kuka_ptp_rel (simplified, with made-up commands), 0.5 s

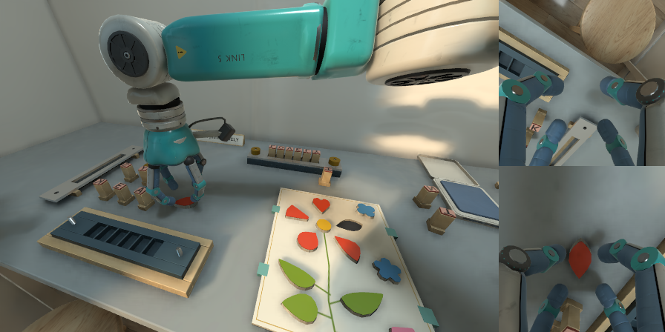R joints 75 5 -71 68 -110 87 119, 437 58 40, 1 0 -100, -72 69 -1, 42, tips 0 -28 123, 28 0 123, 0 28 123, -28 0 123. L joints 69 76 -70 126 -92 81 -152, 368 291 135, 0 -1 -100, -80 60 -1, 47, tips 0 30 123, 30 0 123, 0 -30 123, -30 0 123. Torso joints 447. Base. Head -10 33. Camera 164 -16 260, 82 -15 -55, -18 -98 0

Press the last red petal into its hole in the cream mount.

R: PTP_REL {A1 -1.86, A2 -1.54, A3 -1.73, A4 -3.31, A5 -1.38, A6 -2.82, A7 -1.52}
R: GRIP(42.1)
L: GRIP(46.9)
